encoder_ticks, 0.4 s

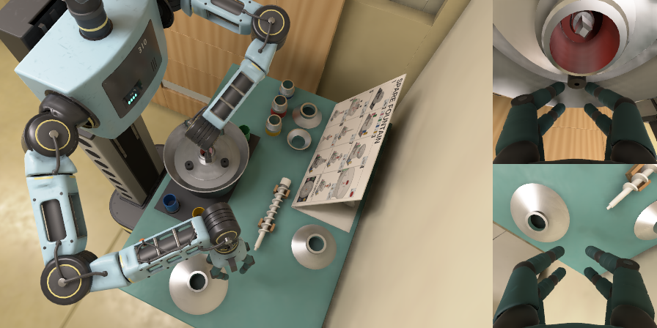R joints 54 54 -61 109 56 -96 4, 484 -268 171, 17 -17 -97, 72 70 0, 29, tips 18 -22 131, 19 23 131, -19 22 131, -19 -22 131. L joints 84 9 -110 111 -79 97 -44, 232 72 149, -30 47 -83, -84 -54 -1, 27, tips 18 21 131, 19 -22 131, -19 -23 131, -19 22 131. Torso joints 738. Base. Camera 570 -400 1143, -16 38 -91, 91 42 1
2659,2660,1352,3290,2684,960,2091,29,18,-22,131,19,23,131,-19,22,131,-19,-22,131,3000,2153,801,3308,1145,3156,1543,27,18,21,131,19,-22,131,-19,-23,131,-19,22,131,738,0,0,2048

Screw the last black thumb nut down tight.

2659,2661,1352,3290,2685,960,2091,29,18,-22,131,19,22,131,-19,22,131,-19,-22,131,3006,2240,818,3394,1096,3055,1722,28,18,22,131,19,-22,131,-19,-23,131,-19,23,131,738,0,0,2048
